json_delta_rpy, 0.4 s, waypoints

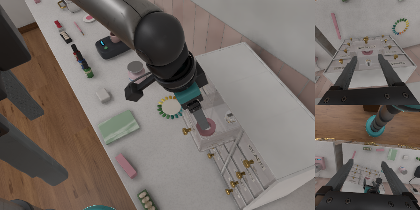R 248 -125 539, 0 0 -100, 0 100 0, 80. L 499 -90 330, 31 -7 -95, 24 97 0, 60. Camera 306 -290 738, 26 53 -81, 84 -54 -8

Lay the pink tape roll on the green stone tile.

{"right": {"position": {"x": 0.3, "y": -0.1, "z": -0.1}}, "left": {"position": {"x": 25.2, "y": -6.5, "z": 1.2}, "rotation": {"roll": 0.5, "pitch": 2.7, "yaw": 0.0}}}
